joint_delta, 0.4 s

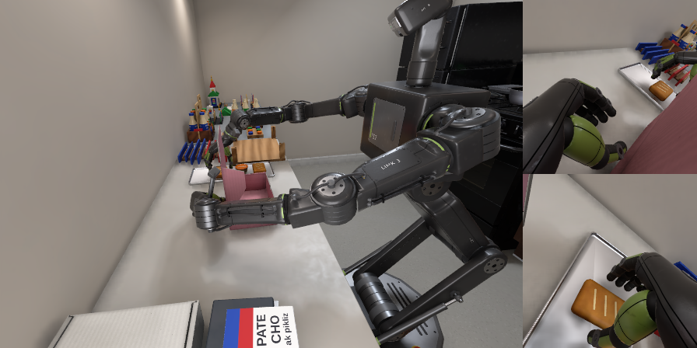R joints 70 46 -67 79 55 -64 34, 632 -293 882, -1 -1 -100, 100 0 -1, 72, tips 15 3 125, 21 90 125, 4 90 125, -13 91 122, -27 92 108. L joints 70 10 -71 30 136 -57 -16, 629 -25 887, -41 -77 -48, -88 47 0, 36, tips 15 -22 124, 21 -73 125, 4 -72 126, -13 -73 121, -28 -74 109. Torso joints 374. Base. Camera 518 688 1312, -6 -90 -44, -99 9 -5

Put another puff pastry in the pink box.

R487496490492486521513501t500500500i500500500m500500500r500500500l500501500 L500500500500500500500501t500500499i500500500l500500500 B500500500
